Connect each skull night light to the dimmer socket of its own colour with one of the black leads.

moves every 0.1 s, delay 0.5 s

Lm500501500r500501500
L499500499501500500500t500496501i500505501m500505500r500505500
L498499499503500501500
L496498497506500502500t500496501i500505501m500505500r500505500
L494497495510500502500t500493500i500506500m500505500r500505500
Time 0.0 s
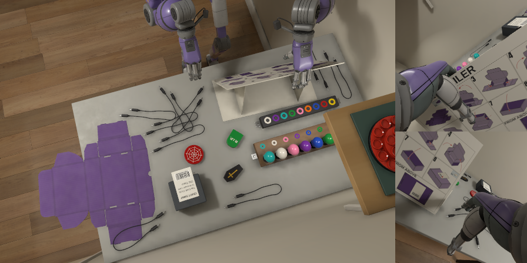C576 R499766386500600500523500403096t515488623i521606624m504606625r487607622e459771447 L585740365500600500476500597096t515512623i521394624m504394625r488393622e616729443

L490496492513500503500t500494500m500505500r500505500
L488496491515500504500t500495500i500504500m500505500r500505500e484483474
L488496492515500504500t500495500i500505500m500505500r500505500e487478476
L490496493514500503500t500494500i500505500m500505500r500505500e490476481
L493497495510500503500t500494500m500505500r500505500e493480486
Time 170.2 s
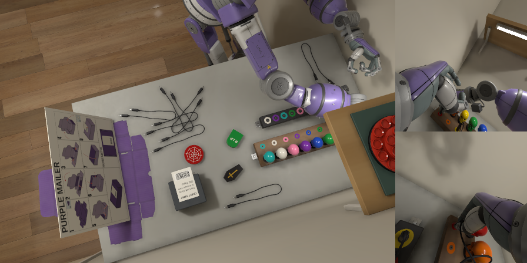C576 R664782335505600494599496511000t515538624i516557626m506545563r490544555e566723346 L647740361470528409413531538011t518471606i518435608m506457574r490460566e610759478

R498513499e501501501
R498514499
hold
hold
hold
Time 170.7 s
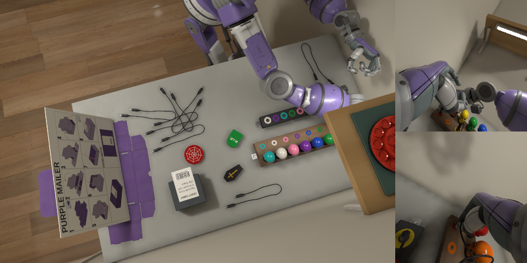C576 R664783335506600494599495511000t515539624i516557626m507545563r490543556e566724346 L647740361470528409413531538011t518471606i518435608m506457574r490460566e610759478

R499504500
R500499500t503526488i505474487m500500502r500500502
R500498500500500500500t501506497i501493496m500500504r500499505
Rt500491500i499508499m500499509r500500507
Rt500489501i499510500r500498507
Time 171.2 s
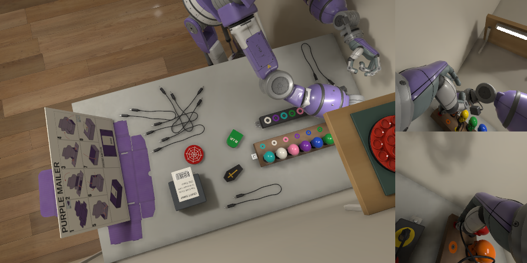C576 R664784335506600494599495511000t515538624i516556626m507545563r490543556e566723346 L647740361470528409413531538011t518471606i518435608m506457574r490460566e610759478

R501498500t500489501i499510501r500499505
R500495500t501491501i500505501m500500502r500498503
R500490500t501495500i500501500m500500502
R500480499i500499500
R500473497
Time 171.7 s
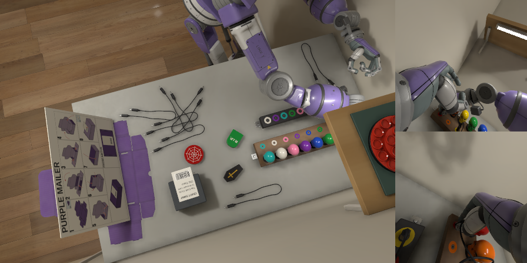C576 R664783335506600494599495511006t515532624i515562625m507544571r490542563e566723345 L647740361470528409413531538011t518471606i518435608m506457574r490460566e610759477

R501466489
R502464481t500502500
R502467478t500503500
R502476479t500503500
R502483485
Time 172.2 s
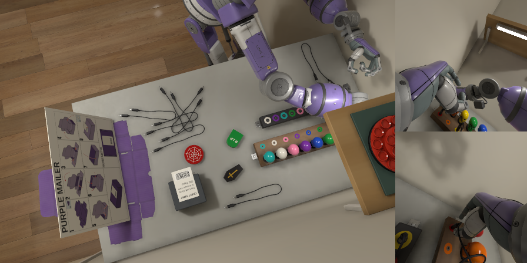C576 R664776334506600494599495511016t515524624i515567626m507543574r490540566e565720343 L647740361470528409413531538011t518471606i518435608m506457574r490460566e610759477

R501489492
hold
R500499499
hold
hold
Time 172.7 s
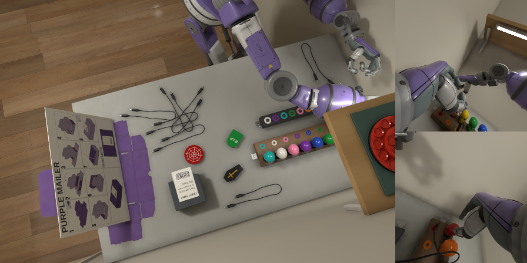C576 R665761325506600494599495511013t515527624i515566626m507543574r490540566e567712341 L647740361470528409413531538011t518471606i518435608m506457574r490460566e610759477

Rt500501500
Rt514506500i499511501m499499504r500500501
Rt538523492i500536497m498509530r500499515
Rt549542477i505561484m496551551r497525547
Rt536555462i510561474m496596532r494576548
Rt504558455i510538479m500595501r493598519
Ri507515488r495582484
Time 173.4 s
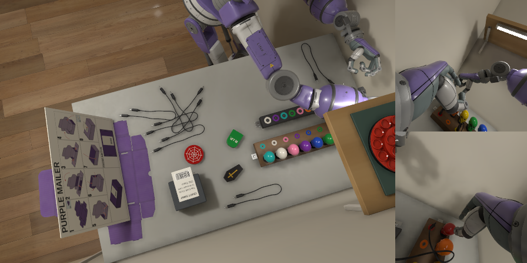C576 R665759324506600494599495511012t518528625i515568626m506543575r490540566e567712341 L647740361470528409413531538011t518471606i518435608m506457574r490460566e610759477

Rt490517487i503505495r499530485
Rt496501501i501481512m501499500r500506494
Rt501488512i497432514m500451519r502472516
Rt494477520i495406482m500404498r505423509
Rt481469522i495427450m501405458r507403470
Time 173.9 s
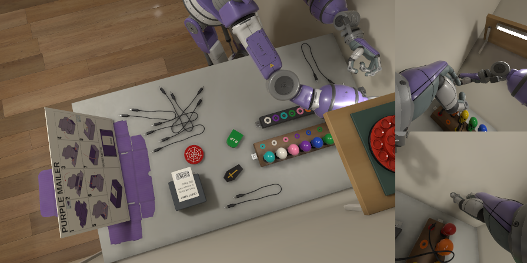C576 R665759324506600494599495511027t563599576i525639603m504644611r483632609e567712341 L647740361470528409413531538011t518471606i518435608m506457574r490460566e610759477

Rt477476515m502443442r505429444
Rt482484508r503475447
Rt493496501i500500494
Rt498496501i500500496m500500493r500501492
R499501501r500501497
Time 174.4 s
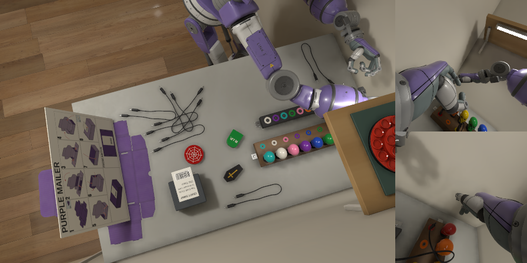C576 R665759324506600494599495511000t552582594i521546590m504554608r488562613e567712341 L647740361470528409413531538011t518471606i518435608m506457574r490460566e610759477

R496503503
R492506506
R484510513501500500500t499500500e478507490
R475513521502500499500
R467515527503500499500
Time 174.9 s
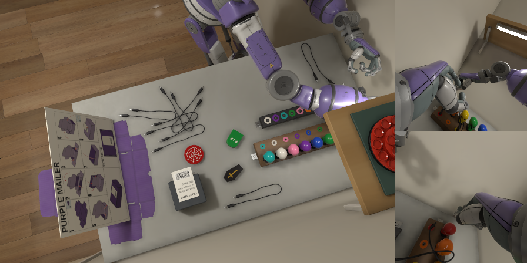C576 R665759324506600494599495511000t535566602i521542564m505540565r490538559e567712341 L647740361470528409413531538011t518471606i518435608m506457574r490460566e610759477

R462515531503500499500
R461515532503500499500
R463517531
R464523530503500500500
R468527527503500500500
